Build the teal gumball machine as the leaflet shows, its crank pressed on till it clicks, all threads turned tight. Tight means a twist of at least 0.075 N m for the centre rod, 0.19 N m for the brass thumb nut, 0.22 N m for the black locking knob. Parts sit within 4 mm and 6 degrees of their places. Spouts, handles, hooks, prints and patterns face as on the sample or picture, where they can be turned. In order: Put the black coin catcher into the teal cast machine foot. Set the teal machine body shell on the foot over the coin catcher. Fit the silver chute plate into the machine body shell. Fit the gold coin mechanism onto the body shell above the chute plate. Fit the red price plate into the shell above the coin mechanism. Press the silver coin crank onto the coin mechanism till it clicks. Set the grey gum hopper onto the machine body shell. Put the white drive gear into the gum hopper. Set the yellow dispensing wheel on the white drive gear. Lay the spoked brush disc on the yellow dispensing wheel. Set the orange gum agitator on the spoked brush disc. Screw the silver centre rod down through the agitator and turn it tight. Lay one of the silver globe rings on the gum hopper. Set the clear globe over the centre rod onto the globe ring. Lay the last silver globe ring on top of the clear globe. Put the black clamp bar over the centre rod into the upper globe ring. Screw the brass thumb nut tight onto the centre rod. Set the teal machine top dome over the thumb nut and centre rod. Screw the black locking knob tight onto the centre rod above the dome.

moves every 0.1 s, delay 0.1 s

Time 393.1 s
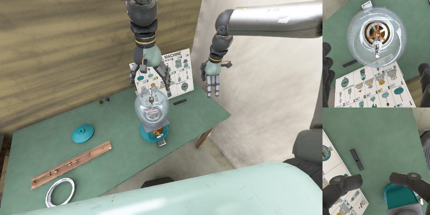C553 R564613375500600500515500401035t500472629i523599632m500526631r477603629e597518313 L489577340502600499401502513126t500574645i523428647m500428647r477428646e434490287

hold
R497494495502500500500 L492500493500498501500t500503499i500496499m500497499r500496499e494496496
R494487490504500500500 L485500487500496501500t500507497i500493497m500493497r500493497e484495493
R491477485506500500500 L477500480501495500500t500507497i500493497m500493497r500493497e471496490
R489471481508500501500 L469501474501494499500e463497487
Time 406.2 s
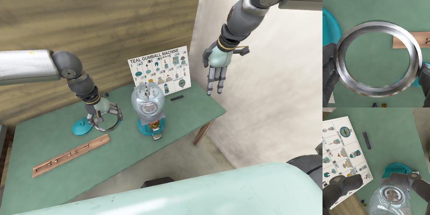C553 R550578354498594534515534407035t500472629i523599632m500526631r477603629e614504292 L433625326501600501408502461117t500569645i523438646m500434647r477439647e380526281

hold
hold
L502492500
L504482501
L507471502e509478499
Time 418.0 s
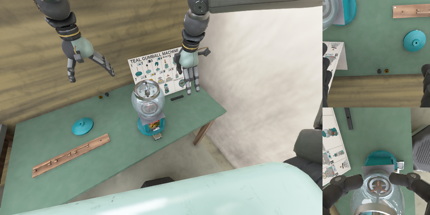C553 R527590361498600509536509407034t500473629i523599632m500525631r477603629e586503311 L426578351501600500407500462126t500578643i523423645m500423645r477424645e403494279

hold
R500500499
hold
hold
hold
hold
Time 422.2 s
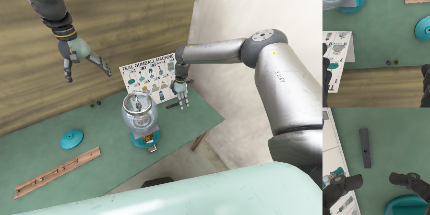C553 R528652382500600501542501409034t500473629i523599632m500525631r477603629e567544329 L425578351500600500407500462126t500578643i523423645m500423645r477424645e403494279

R501546515500499500500e475543502
R501541513499499500500
R501532509
R500520506e483524497
R501510503e491516497
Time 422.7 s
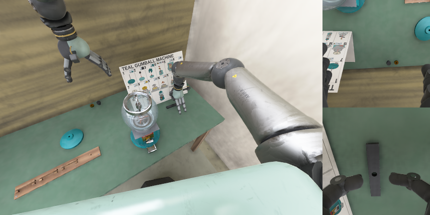C553 R528671389500600500543500410034t500473629i523599632m500525631r477603629e554563328 L425578351500600500407500462126t500578643i523423645m500423645r477424645e403494279

R501504500
hold
hold
R494503496500501500500
R488508494500503499500
R490512495
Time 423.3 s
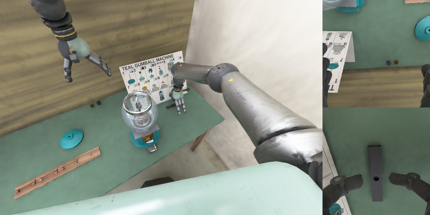C553 R526673389500600500542500409034t500473629i523599632m500525631r477603629e551566328 L425578351500600500407500462126t500578643i523423645m500423645r477424645e403494279

R495513496
R498509498
hold
hold
hold
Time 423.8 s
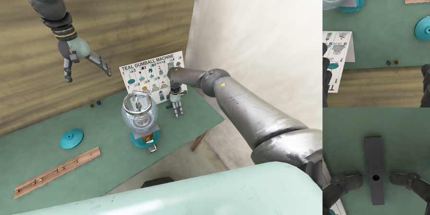C553 R524677388501600500541500409034t500473629i523599632m500525631r477603629e548569327 L425578351500600500407500462126t500578643i523423645m500423645r477424645e403494279

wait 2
R501502499
R500504499500501500500
R500505498
R500505499i500505495
R500500499i500506495
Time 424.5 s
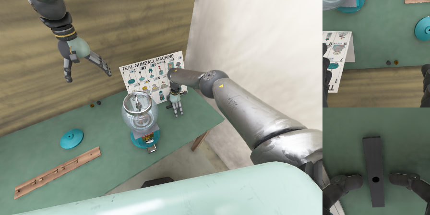C553 R524678388501600500540499408033t500474628i523600632m500525630r477603629e547571326 L425578351500600500407500462126t500578643i523423645m500423645r477424645e403494279

Rm500501501
hold
Ri500502498
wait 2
Rt500502500i500500499m500498500
R501500499t500505500m500495500
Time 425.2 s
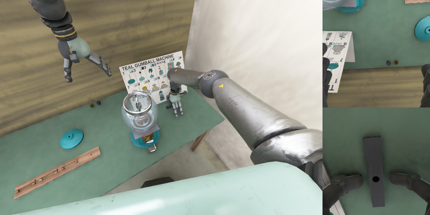C553 R524678388501600500540500408033t500474629i523601630m500525631r477603629e547570326 L425578351500600500407500462126t500578643i523423645m500423645r477424645e403494279

Ri500501499
Rm500495500
Rt500503500m500495500
Rm500495500
Rt500503500m500495500
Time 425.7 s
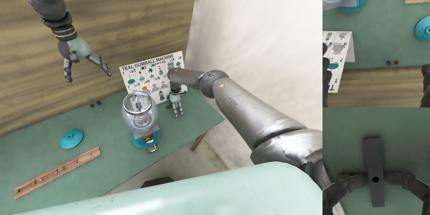C553 R524678388501600500540500408021t500479629i523600631m500518631r477603629e548570326 L425578351500600500407500462126t500578643i523423645m500423645r477424645e403494279

Rt500503500m500495500
Rt500504500m500495500
Rt500500499m500499499
R500502499t500502498i500501499m500495497r500497502
Rt500504497i500497502m500492495r500494505
R500502498t500505497i500494505m500490495r500494505
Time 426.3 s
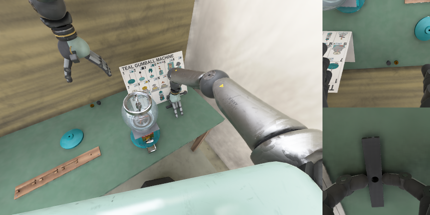C553 R524678388501600500540500408016t500480629i523600631m500514630r477601630e547570326 L425578351500600500407500462126t500578643i523423645m500423645r477424645e403494279

Rt500506497i500492506m500490495r500494505
Ri500492506r500494505
Rt500507498i500492506r500494505
Rr500494505
R500503501
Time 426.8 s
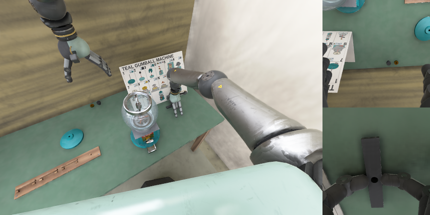C553 R524678388502600499540498408015t500481628i523596635m500513630r477597634e546571326 L425578351500600500407500462126t500578643i523423645m500423645r477424645e403494279

Rt500506497i500493505r500493505
hold
hold
R500499500501500501500
R499497501502500501500
R499494502r500493504
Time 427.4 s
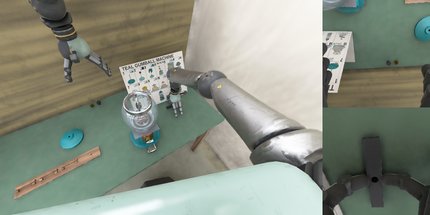C553 R524677387502600498540497408014t500481629i523591639m500514630r477592638e547570326 L425578351500600500407500462126t500578643i523423645m500423645r477424645e403494279

R500487501r500493504
R500477499
R499467497501499501500r500494503
R496458494
R495452492r500495502
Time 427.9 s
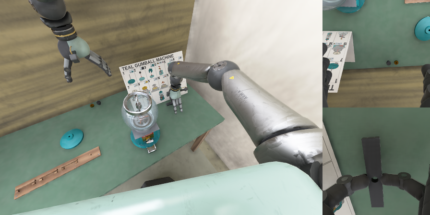C553 R524665387501600500540500408014t500481629i523586642m500514630r477583643e557557329 L425578351500600500407500462126t500578643i523423645m500423645r477424645e403494279

R494449491r500495502
R493449490
R493448490
R493447490
R493449490e499463496
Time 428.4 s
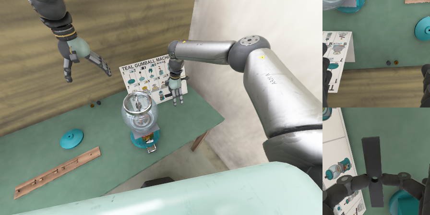C553 R520636382500600501540500408014t500481629i523586642m500514630r477578645e565539329 L425578351500600500407500462126t500578643i523423645m500423645r477424645e403494279

R493449490e496456493
R493448490499500499500e493457491
R493449489e492460489
R493449489e492462487
R492448489e491462485
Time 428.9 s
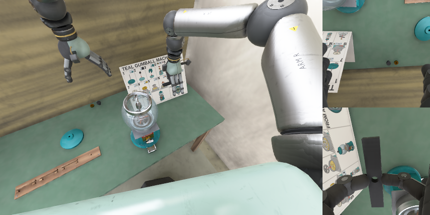C553 R516608377501600500540499408014t500481629i523586642m500514630r477578645e563516323 L425578351500600500407500462126t500578643i523423645m500423645r477424645e403494279

R489451485e490465484
R486453481e489465482
R482461474499500500500e489469482
R477466468e489471481
R473479463e492480486
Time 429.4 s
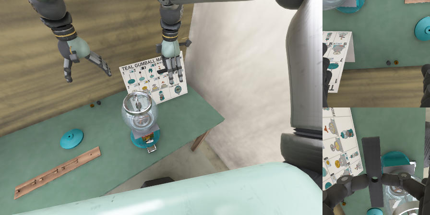C553 R508582366501600499539499408014t500481629i523586642m500514630r477578645e559497313 L425578351500600500407500462126t500578643i523423645m500423645r477424645e403494279

R471488459e493488491
R469496457e491490492
R469500457499500500500e488489491
R469500456e487492494
R468500455e487497497
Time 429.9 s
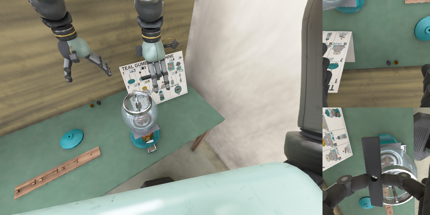C553 R491578344502600499539498408014t500481629i523586642m500513630r477578645e554491308 L425578351500600500407500462126t500578643i523423645m500423645r477424645e403494279

R471501459e486500498
R474501463e485500498
R480500471e487500498
R487500480e491500499
R494501490e496501500
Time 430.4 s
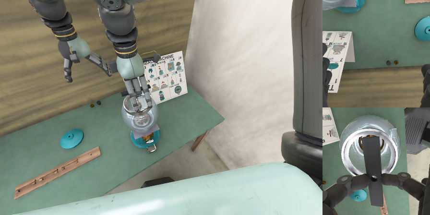C553 R477578325502600499539498408014t500481629i523586642m500513630r477578645e547490307 L425578351500600500407500462126t500578643i523423645m500423645r477424645e404494279

R499501497499500501500e499501500
Re500501500
R501500499
R501501500500500500500
R501502505
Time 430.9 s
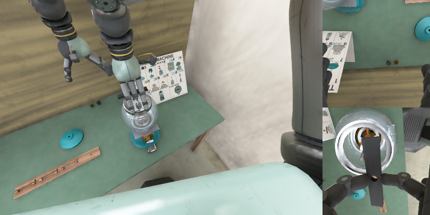C553 R476578324501600498539498408014t500481629i523586642m500513630r477578645e547490306 L425578351500600500407500462126t500578643i523423645m500423645r477424645e403494279

R502504511501500501500
R503510513502500501500
R503514512502500501500
R501515506
R501513501
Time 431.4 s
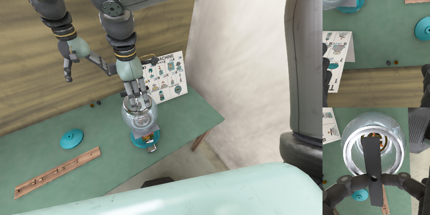C553 R477582330500600500539500408014t500481629i523586642m500513630r477578645e547493309 L425578351500600500407500462126t500578643i523423645m500423645r477424645e403494279

R501508499
hold
hold
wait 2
R500501499
R500503499
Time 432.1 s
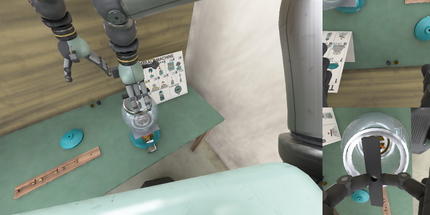C553 R477585330500600500539500408014t500481629i523586642m500513630r477578645e547494310 L425578351500600500407500462126t500578643i523423645m500423645r477424645e403494279

R500505499
R500506499
R500506499
R500506499
R501505499
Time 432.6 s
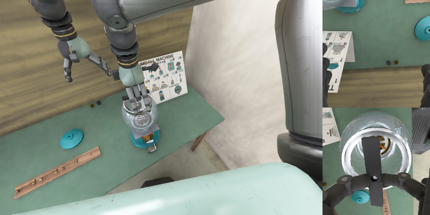C553 R477588330500600500539500408014t500482629i523586642m500513630r477578645e546496311 L425578351500600500407500462126t500578643i523423645m500423645r477424645e403494279

R501500499
hold
hold
hold
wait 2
R501507499
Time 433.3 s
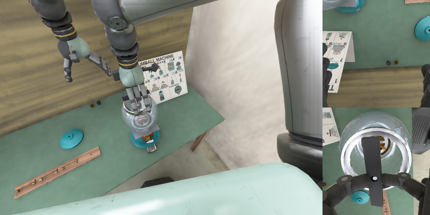C553 R477588330500600500539500408014t500482629i523586642m500513630r477578645e547496311 L425578351500600500407500462126t500578643i523423645m500423645r477424645e403494279

R501515498
R501518499
R500516499
R500509499
hold
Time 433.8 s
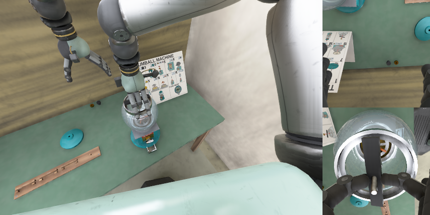C553 R477595330500600500540500408014t500482629i523586642m500513630r477578645e546500314 L425578351500600500407500462126t500578643i523423645m500423645r477424645e403494279

hold
R501501499
R501503499
R501504499
R500505499
R500505499
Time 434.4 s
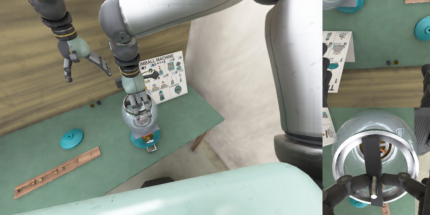C553 R477596330500600500539500408014t500482629i523586642m500513630r477578645e546500314 L425578351500600500407500462126t500578643i523423645m500423645r477424645e403494279

R500505499
R501504499
R501500499
hold
hold
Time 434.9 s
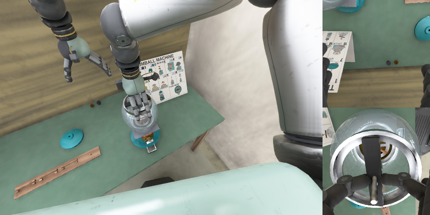C553 R477597330500600500540500408014t500482629i523586642m500513630r477578645e546501315 L425578351500600500407500462126t500578643i523423645m500423645r477424645e403494279

hold
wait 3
R501501499
R501502499
hold
hold
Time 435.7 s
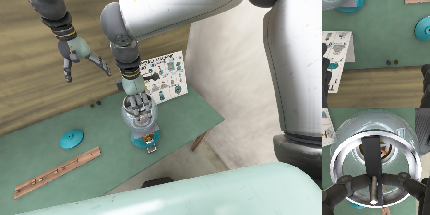C553 R477597330500600500539500408014t500482629i523586642m500513630r477578645e546501315 L425578351500600500407500462126t500578643i523423645m500423645r477424645e403494279

Rt500503499i500501499m500494498
Rt500500501i500501500m500499500
R500499499t500499500m500501500
R500496499i500501499
R501490499t500498500m500502500
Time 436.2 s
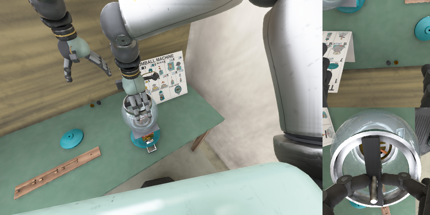C553 R477597330500600500539500408015t500481629i523586642m500514630r477578645e546501314 L425578351500600500407500462126t500578643i523423645m500423645r477424645e403494279

R501483499t500498500i500502499m500503500r500503499
R501475499t500495500i500509494m500507500r500512493
R501468498t500493500i500511492m500509500r500514492
R500465498t500494500i500510492r500514492
R501467499r500511493
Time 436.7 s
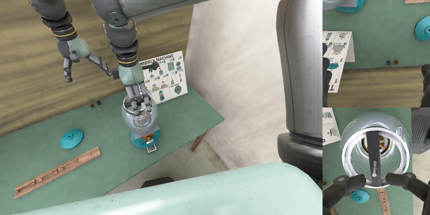C553 R477582330500600500539500408029t500475629i523593637m500522631r477591638e547494309 L425578351500600500407500462126t500578643i523423645m500423645r477424645e403494279

R501475499r500509493
R501483499r500508494
R500492499i500504497r500506495
Ri500505496
hold
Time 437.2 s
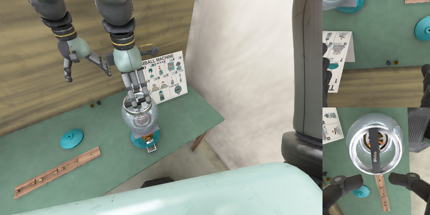C553 R477573330500600500539500408033t500473629i523597634m500524631r477601631e547490306 L425578351500600500407500462126t500578643i523423645m500423645r477424645e403494279

Rt500501500i500504496r500503497
Ri500504496r500504496
Rr500504496 Li500496498r500496498
Rr500504496 Lt500499501i500488494m500501501r500487494
Lt500498501i500481490m500502501r500484492
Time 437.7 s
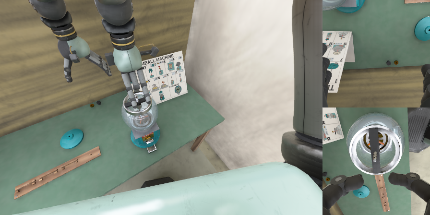C553 R477573330500600500539500408032t500474629i523598633m500524631r477600632e547490306 L425578351500600500407500462126t500578643i523420644m500423645r477420643e403494279

Rr500504496 Li500481488m500503501r500482489
Lt500498501i500486490r500487491
Li500494495r500489491
hold
Li500496496
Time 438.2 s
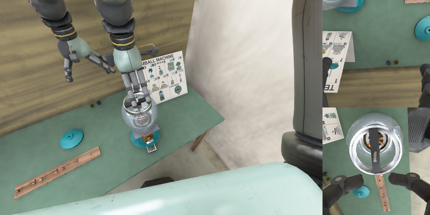C553 R477573330500600500539500408032t500474629i523598633m500524631r477600632e547490306 L425578351500600500407500462126t500576645i523402633m500426647r477399630e403494279

R502501499 Li500496496
R509501497
R519502495
R532502493e530497499
R541502492e539497498
